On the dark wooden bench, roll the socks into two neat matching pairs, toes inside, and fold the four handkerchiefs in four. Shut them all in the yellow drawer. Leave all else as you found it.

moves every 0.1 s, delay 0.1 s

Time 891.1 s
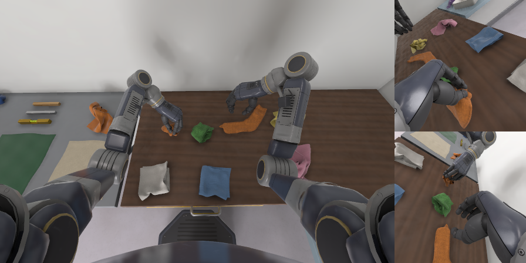C558 R540619348494600501404494526030t515524624i522570626m504569625r488570621l473572610e559617287 L475644343497597477403502523000t516462625i521449626m508448626r487453622l472451609e436611294 E500557

L498484505493499501500
L498484505493500502500
L497483505493499502500
L498483505493499501500e498481515
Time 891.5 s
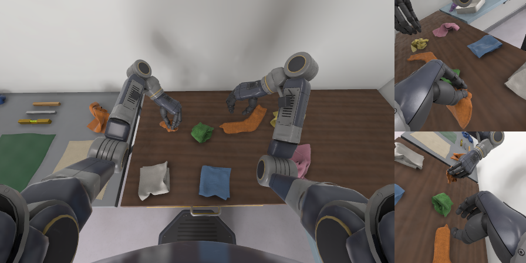C558 R540619348494600501404494526030t515524624i522570626m504569625r488570621l473572610e559617287 L474637346495594467402502522000t515462625i521449626m508448626r487453622l472451609e437605300 E500557

L498483503493499501500e493479515
L497483502493499502500e490478514
L497483501495499502500e490480512
L497483501497499501500e490483508
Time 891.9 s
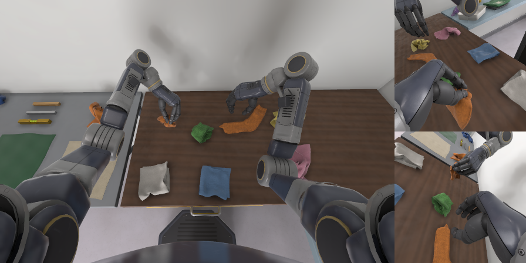C558 R540619348494600501404494526030t515524624i522570626m504569625r488570621l473572610e559617287 L473630347493590457402502520000t515462625i521449626m508448626r487453622l472451609e433596306 E500557

L498483501e491485507
L498483500499499500500e491486506
L498483500498499500500e493486504
L498484500e493484506
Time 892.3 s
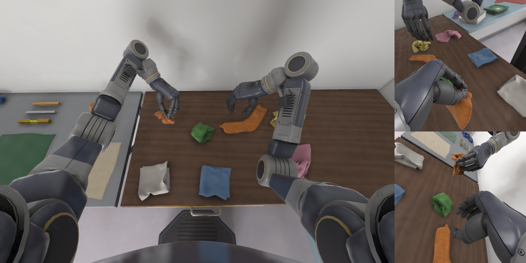C558 R540619348494600501404494526030t515524624i522570626m504569625r488570621l473572610e559617287 L472622348493589455402502518000t515462625i521449626m508448626r487453622l472451609e429590308 E500557

L498485499499499501500e493486505
L498485499499499501500e494486505
L498485499498499500500e495486505
L498486500e496486505
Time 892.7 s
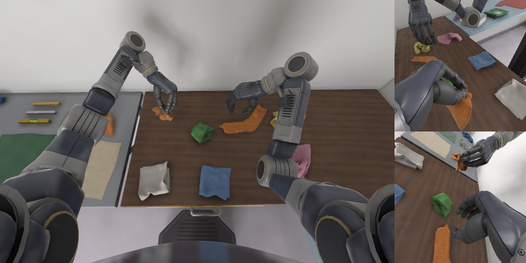C558 R540619348494600501404494526030t515524624i522570626m504569625r488570621l473572610e559617287 L471616348493588453402501517000t515462625i521449626m508448626r487453622l472451609e425585309 E500557

L498487500e497488504
L499487499499500501500e498487504
L499488498e498488504
L499489499499499500500e498489503
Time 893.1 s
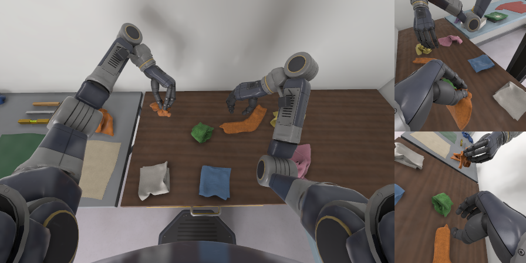C558 R540619348494600501404494526030t515524624i522570626m504569625r488570621l473572610e559617287 L470610349493587451401501517000t515462625i521449626m509448626r487453622l472451609e423580311 E500557

L499489499499499500500e498489503
L499490499e499490503
L499491499499500500500e500490503
L499492499499499501500e500490503
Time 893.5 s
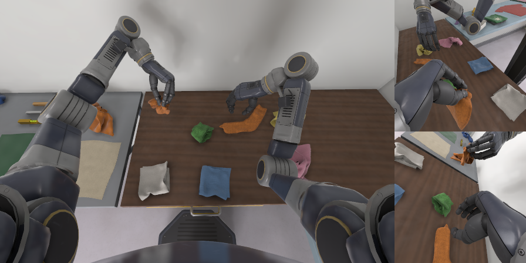C558 R540619348494600501404494526030t515524624i522570626m504569625r488570621l473572610e559617287 L470606349493586450401501516000t515462625i521449626m509448626r487453622l472451609e422576312 E500557

L499492499e499491502
L499492498499500500500e500492502
L499492498e501492502
L499493499e501492502
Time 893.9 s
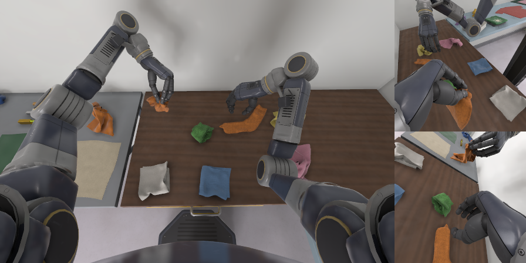C558 R540619348494600501404494526030t515524624i522570626m504569625r488570621l473572610e559617287 L469602349493585448401501515000t515462625i521449626m509448626r487453622l472451609e421572312 E500557

L499494499e500493501
L500494498e500493502
hold
L500498498
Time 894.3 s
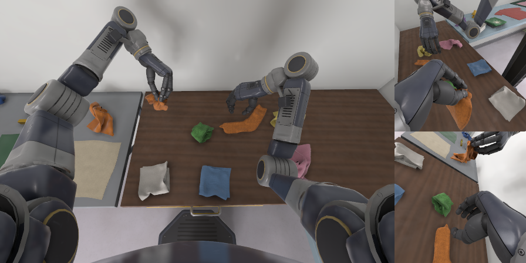C558 R540619348494600501404494526030t515524624i522570626m504569625r488570621l473572610e559617287 L469600349493585448401501515000t515462625i521449626m509448626r487453622l472451609e420570312 E500557

L500499498499499500500
hold
L500500499500500500500
hold
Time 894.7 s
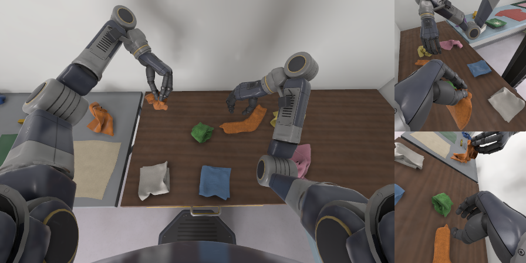C558 R540619348494600501404494526030t515524624i522570626m504569625r488570621l473572610e559617287 L469600349493585448401501514000t515462625i521449626m509448626r487453622l472451609e420570312 E500557

hold
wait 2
L500500498500497500500
L500500499500495500500
L499500499500494500500
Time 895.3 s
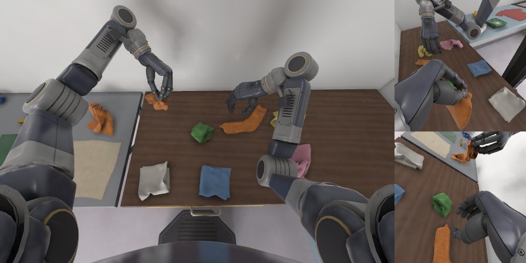C558 R540619348494600501404494526030t515524624i522570626m504569625r488570621l473572610e559617287 L469600349494585448401501512000t515462625i521449626m509448626r487453622l472451609e419571312 E500557

L499500499500493500500
L499500499500493500500
L499500499500493500500
L500501499500492500500
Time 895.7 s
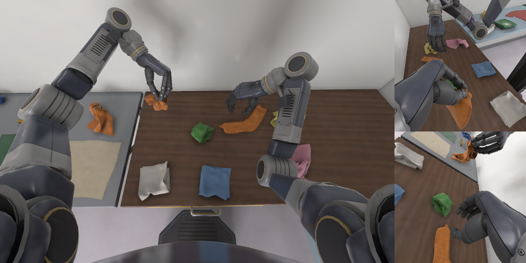C558 R540619348494600501404494526030t515524624i522570626m504569625r488570621l473572610e559617287 L469600349500585447400501502000t515462625i521449626m509448626r487453622l472451609e415573309 E500557

L500501499500492500500
L499501500501492500500
L499502500501491500500
L500502499500490500500
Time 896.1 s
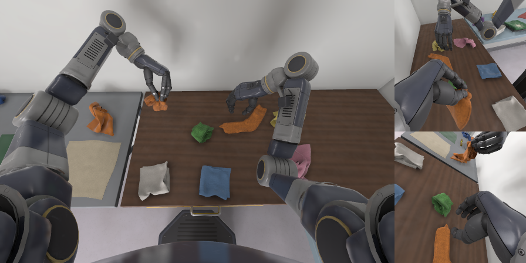C558 R540619348494600501404494526030t515524624i522570626m504569625r488570621l473572610e559617287 L469601349506585448401501489000t515462625i521449626m509448626r487453622l472451609e411576306 E500557

L499502499500490500500
L499502500500489500500
L500502500500488500500
L499502500500488500500e489505490
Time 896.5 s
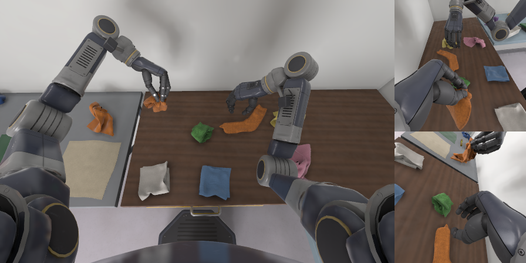C558 R540619348494600501404494526030t515524624i522570626m504569625r488570621l473572610e559617287 L469602350514585449404500473000t515462625i521448626m509448626r487453622l472451609e407579302 E500557

L499503499500487500500
L499504499500486500500
L499504500500486500500
L499504500500485500500
